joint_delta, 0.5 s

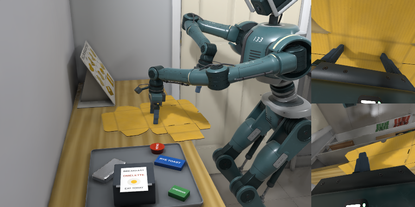R joints 106 35 -111 135 -102 75 -77, 332 -104 885, 22 0 -97, 1 100 0, 0. L joints 80 6 -90 57 -102 81 -129, 573 18 816, 8 0 -100, -1 -100 0, 110. Torso joints 337. Base. Camera 757 1356 1425, -13 -92 -38, -99 15 -1

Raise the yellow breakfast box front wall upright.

R320371327505018583731501 L491491498482501498523501 B500500500
